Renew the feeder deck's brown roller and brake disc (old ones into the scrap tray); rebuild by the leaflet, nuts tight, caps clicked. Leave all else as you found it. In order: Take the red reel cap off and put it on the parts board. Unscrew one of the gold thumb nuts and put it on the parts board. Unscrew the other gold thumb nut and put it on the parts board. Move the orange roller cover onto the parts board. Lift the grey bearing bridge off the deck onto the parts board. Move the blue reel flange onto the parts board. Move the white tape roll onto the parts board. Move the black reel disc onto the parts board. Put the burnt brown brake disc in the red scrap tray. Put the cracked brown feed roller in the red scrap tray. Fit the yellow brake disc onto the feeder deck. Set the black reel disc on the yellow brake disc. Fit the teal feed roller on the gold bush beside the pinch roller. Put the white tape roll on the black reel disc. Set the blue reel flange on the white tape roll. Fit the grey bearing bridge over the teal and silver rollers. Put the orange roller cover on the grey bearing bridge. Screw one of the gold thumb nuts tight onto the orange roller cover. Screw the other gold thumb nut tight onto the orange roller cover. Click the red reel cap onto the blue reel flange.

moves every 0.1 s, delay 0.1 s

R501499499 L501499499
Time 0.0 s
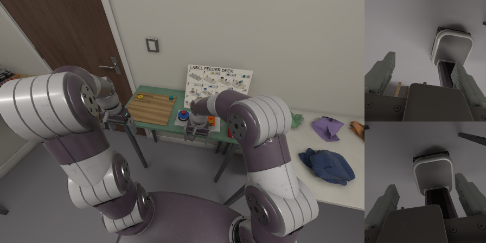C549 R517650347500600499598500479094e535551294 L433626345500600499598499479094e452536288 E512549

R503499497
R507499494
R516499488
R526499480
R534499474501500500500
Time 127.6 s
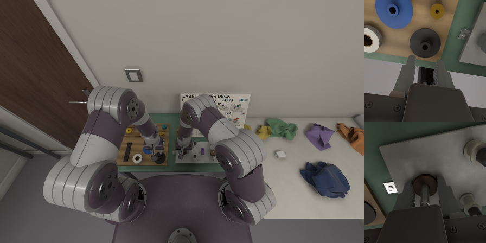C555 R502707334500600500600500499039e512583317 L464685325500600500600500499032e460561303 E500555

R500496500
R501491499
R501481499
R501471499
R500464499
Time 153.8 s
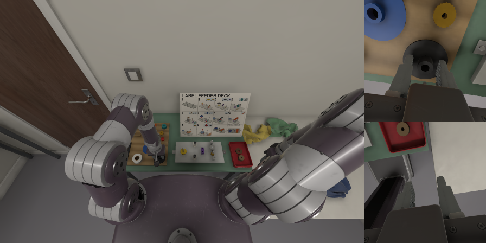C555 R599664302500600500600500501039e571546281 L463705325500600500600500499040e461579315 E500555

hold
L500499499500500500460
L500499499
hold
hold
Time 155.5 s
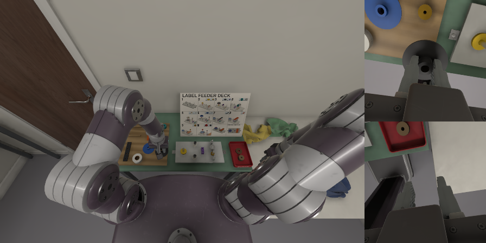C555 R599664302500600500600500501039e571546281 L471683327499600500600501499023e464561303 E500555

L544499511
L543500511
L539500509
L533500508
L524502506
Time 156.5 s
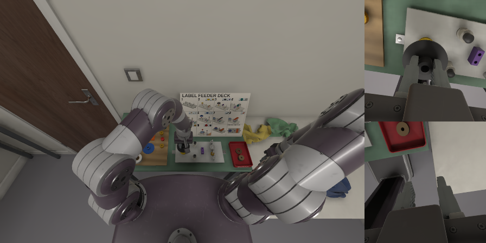C555 R599664302500600500600500501039e571546281 L500686335500600500600500499023e481569306 E500555

L499503499
hold
hold
L499504499
L499508499
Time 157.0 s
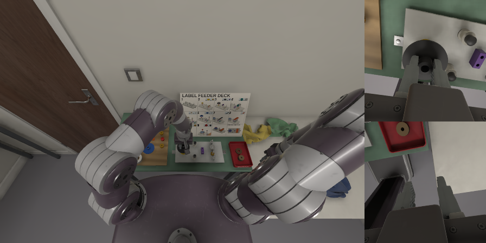C555 R599664302500600500600500501039e571546281 L500688335500600500600500499023e481570307 E500555

L499509499
L499508499
L499505499
hold
hold
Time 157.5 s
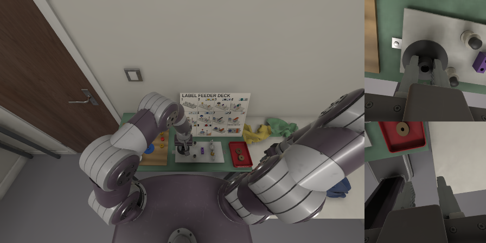C555 R599664302500600500600500501039e571546281 L500693334500600500600500499023e482573309 E500555

L499504499
L499510499
L499515500
L499517499
L499516499
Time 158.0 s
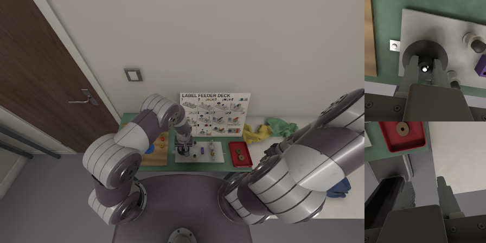C555 R599664302500600500600500501039e571546281 L500697335500600500600500499023e483577310 E500555

L499512499
L498506499
hold
hold
hold
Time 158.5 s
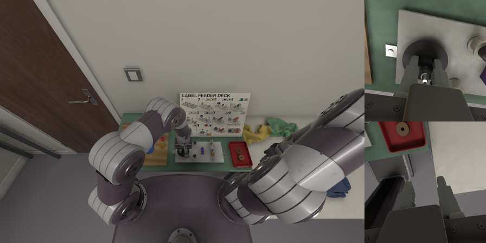C555 R599664302500600500600500501039e571546281 L500702335500600500600500499023e484581312 E500555

L499501499500500500510
L499501499500500500509
hold
hold
L499496499
L499491499
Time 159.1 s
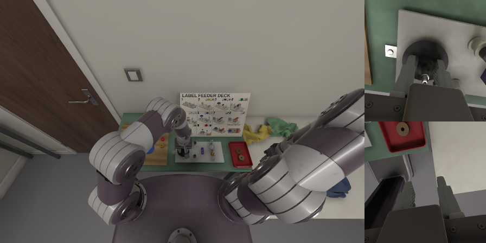C555 R599664302500600500600500501039e571546281 L500702334500600500600500499032e485581312 E500555

L499484499
L499476499
L499470499
L499469499
L498473501500500500516
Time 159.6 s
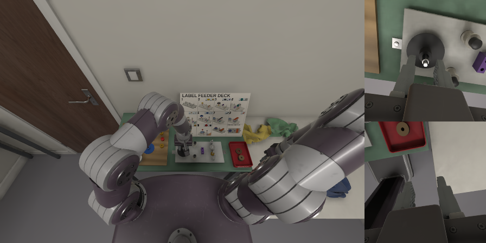C555 R599664302500600500600500501039e571546281 L500691334500600500600500499032e482573309 E500555

L496481505
L492489510
L486495517
L480499524
L475500531
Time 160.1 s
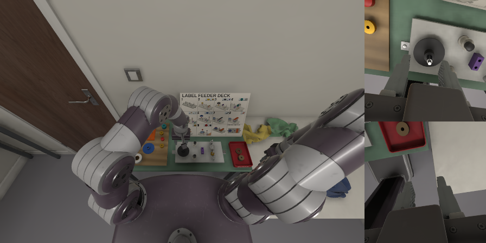C555 R599664302500600500600500501039e571546281 L496684340500600500600500499048e478567308 E500555

L472499536
L470499539
L469502540
L469506540
L469512539
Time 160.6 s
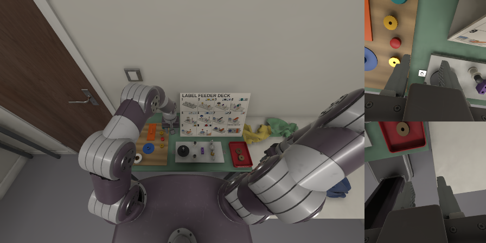C555 R599664302500600500600500501039e571546281 L481685360501600499600499499048e469572318 E500555

L470518538
L474523534
L478524527
L484521519
L490515512
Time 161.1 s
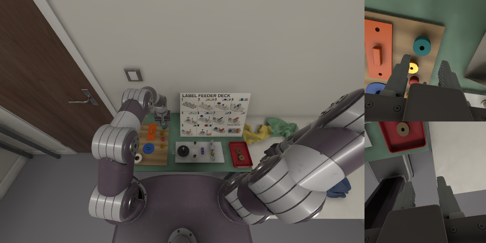C555 R599664302500600500600500501039e571546280 L468696378501600499600499499048e461587330 E500555

L494508507
hold
hold
hold
hold
L501502499
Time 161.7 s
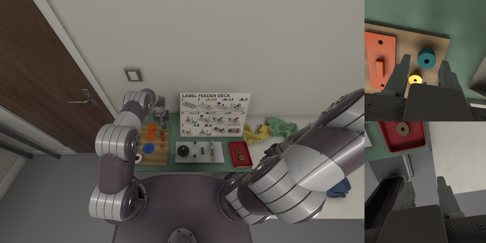C555 R599664302500600500600500501039e571546281 L466699381500600500600500499048e460592332 E500555

L501505499
L501510499
L500512499
L500510499
L499506499
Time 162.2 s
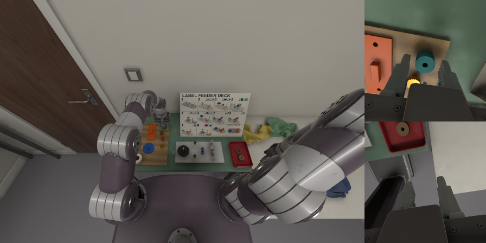C555 R599664302500600500600500501039e571546281 L467703381500600500600500499048e460595333 E500555

L499503499
hold
hold
L499499499500500500460
L499499499500500500460
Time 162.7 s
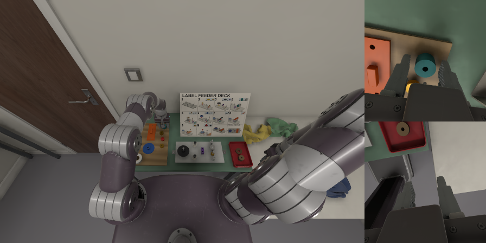C555 R599664302500600500600500501039e571546281 L467705381500600500600500499048e460597334 E500555

L500499499500500500460
L500499499500500500490
L499499499500500500490
L499499499500500500490
hold
hold
